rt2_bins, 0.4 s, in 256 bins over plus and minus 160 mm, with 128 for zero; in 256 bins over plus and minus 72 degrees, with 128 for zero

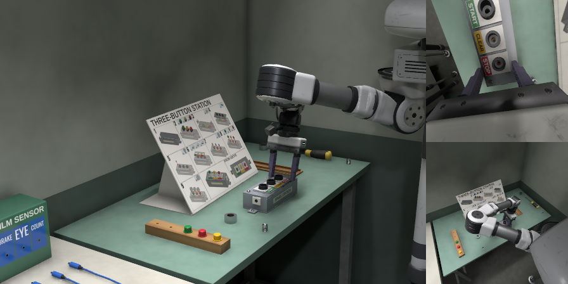R 589 -5 64, 0 26 -96, 100 0 0, 62. Camera -208 1552 675, 54 -80 -28, -83 -56 -1

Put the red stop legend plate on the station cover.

0 138 122 144 124 128 128 175
